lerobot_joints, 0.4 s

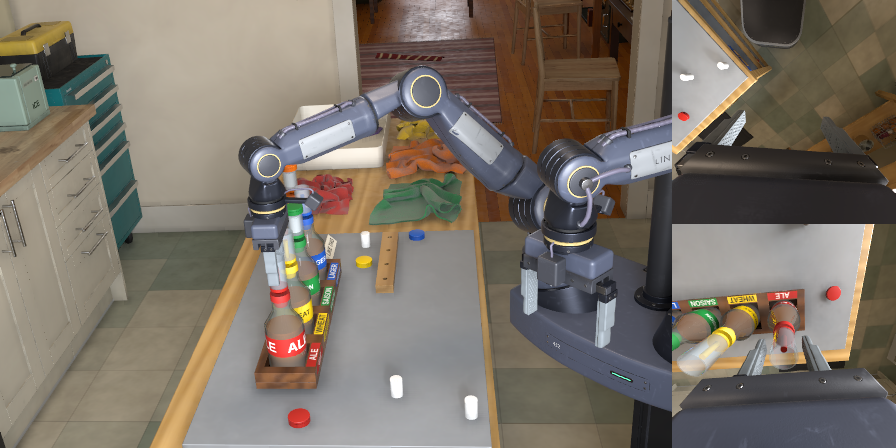R joints 20 34 3 60 -21 80 30, 535 -443 1099, 0 0 -100, 71 70 0, 51. L joints -23 18 3 88 -19 83 30, 429 120 1189, 0 0 -100, 0 100 0, 110. Torso joints 585. Base. Camera 1246 708 1829, -54 -72 -43, -77 63 -9
{"right_j1.pos": 20.4, "right_j2.pos": 33.7, "right_j3.pos": 2.8, "right_j4.pos": 60.5, "right_j5.pos": -21.1, "right_j6.pos": 79.7, "right_j7.pos": 29.8, "right_grip.pos": 46, "left_j1.pos": -22.8, "left_j2.pos": 18.2, "left_j3.pos": 2.9, "left_j4.pos": 88.3, "left_j5.pos": -19.1, "left_j6.pos": 82.8, "left_j7.pos": 29.5, "left_grip.pos": 100, "t1.pos": 585.2, "forward.pos": 0.0, "left.pos": 0.0, "turn_left.pos": 0.0}

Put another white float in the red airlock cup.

{"right_j1.pos": 17.5, "right_j2.pos": 30.5, "right_j3.pos": 3.2, "right_j4.pos": 59.1, "right_j5.pos": -21.2, "right_j6.pos": 85.2, "right_j7.pos": 29.9, "right_grip.pos": 46, "left_j1.pos": -22.8, "left_j2.pos": 18.2, "left_j3.pos": 2.9, "left_j4.pos": 88.4, "left_j5.pos": -19.1, "left_j6.pos": 82.8, "left_j7.pos": 29.5, "left_grip.pos": 100, "t1.pos": 585.2, "forward.pos": 0.1, "left.pos": 0.1, "turn_left.pos": 0.0}
